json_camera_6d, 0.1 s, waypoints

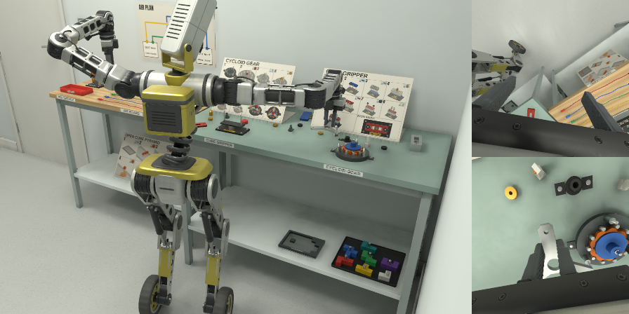R 412 -148 1875, 0 90 44, 89 20 -41, 21. L -577 -425 1960, 0 90 43, -18 -42 89, 110. Base. Camera 778, 0 -90 -43
{"right": {"position": [0.412, -0.148, 1.875], "rotation": [0.458, -0.388, 0.800, 0.889, 0.200, -0.412], "gripper": 0.021}, "left": {"position": [-0.577, -0.425, 1.960], "rotation": [-0.983, 0.081, -0.166, -0.185, -0.425, 0.886], "gripper": 0.110}, "base": [0.000, 0.000, 0.000]}

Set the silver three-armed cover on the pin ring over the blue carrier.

{"right": {"position": [0.496, -0.120, 1.816], "rotation": [0.444, -0.386, 0.809, 0.896, 0.190, -0.401], "gripper": 0.000}, "left": {"position": [-0.577, -0.425, 1.960], "rotation": [-0.983, 0.082, -0.166, -0.185, -0.426, 0.886], "gripper": 0.110}, "base": [0.000, 0.000, 0.000]}
